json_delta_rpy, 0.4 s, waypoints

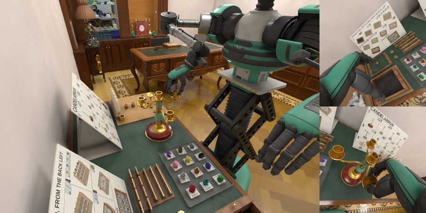R 384 -56 222, 0 1 -100, 93 -35 -1, 23, tips 16 28 124, 24 65 125, 6 67 126, -10 43 57, -22 42 51. L 395 430 314, 0 1 -100, -100 0 0, 96, tips 15 12 123, 21 -106 124, 4 -106 125, -13 -107 122, -28 -104 102. Base. Camera 734 544 579, -34 -77 -53, -91 41 0

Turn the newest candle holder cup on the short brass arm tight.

{"right": {"position": {"x": -0.5, "y": -1.4, "z": 0.5}, "rotation": {"roll": -0.6, "pitch": -0.2, "yaw": -38.9}, "grip": 0.08, "thumb": {"thumb_x": -0.7, "thumb_y": 5.4, "thumb_z": -1.1}, "index": {"index_x": -0.6, "index_y": -3.7, "index_z": -1.0}, "middle": {"middle_x": -0.3, "middle_y": -4.4, "middle_z": -2.0}, "ring": {"ring_x": 0.0, "ring_y": -0.2, "ring_z": 0.5}, "little": {"little_x": 0.3, "little_y": 0.0, "little_z": 0.4}}, "left": {"position": {"x": -0.2, "y": -1.0, "z": 0.9}, "rotation": {"roll": -0.5, "pitch": 0.0, "yaw": 0.1}}}
